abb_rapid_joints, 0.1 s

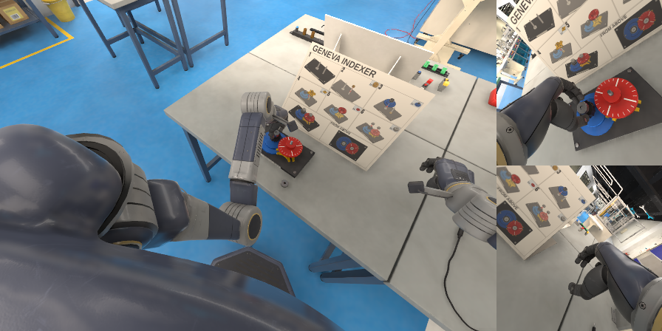R joints 71 85 -118 103 9 -35 82, 550 -328 136, 34 -9 -94, 94 2 34, 43, tips 15 18 124, 24 76 125, 6 76 125, -10 40 66, -22 39 60. L joints -39 33 50 88 -10 -75 -26, 569 141 85, 0 0 -100, -98 20 0, 32, tips 16 -24 124, 24 -70 125, 6 -70 125, -10 -40 65, -22 -39 59. Torso joints 596. Camera 94 27 660, 45 22 -87, 43 -90 0
T_ROB_R: MoveAbsJ [71.3,85.0,-117.6,102.7,9.3,-35.0,82.4], vmax, fine, tool0;
T_ROB_R: g_MoveTo 43.4;
T_ROB_R: Set_thumb [15.4,17.8,124.0];
T_ROB_R: Set_index [23.6,76.3,124.8];
T_ROB_R: Set_middle [6.0,76.0,124.8];
T_ROB_R: Set_ring [-10.3,40.3,66.4];
T_ROB_R: Set_little [-21.6,38.7,59.9];
T_ROB_L: MoveAbsJ [-39.1,33.4,49.7,87.7,-10.3,-74.9,-25.8], vmax, fine, tool0;
T_ROB_L: g_MoveTo 31.5;
T_ROB_L: Set_thumb [15.5,-23.8,124.5];
T_ROB_L: Set_index [23.7,-70.5,125.1];
T_ROB_L: Set_middle [6.1,-70.3,125.4];
T_ROB_L: Set_ring [-9.8,-40.4,65.4];
T_ROB_L: Set_little [-21.6,-39.4,59.2];
Set_torso [596.0];

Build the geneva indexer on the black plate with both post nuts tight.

T_ROB_R: g_MoveTo 43.3;
T_ROB_R: Set_thumb [15.5,18.5,124.0];
T_ROB_R: Set_index [23.5,75.6,124.8];
T_ROB_R: Set_middle [5.9,76.0,124.8];
T_ROB_R: Set_ring [-10.4,40.4,66.4];
T_ROB_R: Set_little [-21.4,38.6,59.9];
T_ROB_L: MoveAbsJ [-39.0,33.5,49.6,87.5,-10.2,-75.0,-25.8], vmax, fine, tool0;
T_ROB_L: g_MoveTo 22.3;
T_ROB_L: Set_thumb [14.5,-30.8,124.5];
T_ROB_L: Set_index [23.7,-63.5,125.1];
T_ROB_L: Set_middle [6.1,-62.8,125.3];
T_ROB_L: Set_ring [-9.9,-40.8,65.4];
T_ROB_L: Set_little [-21.3,-39.4,59.0];
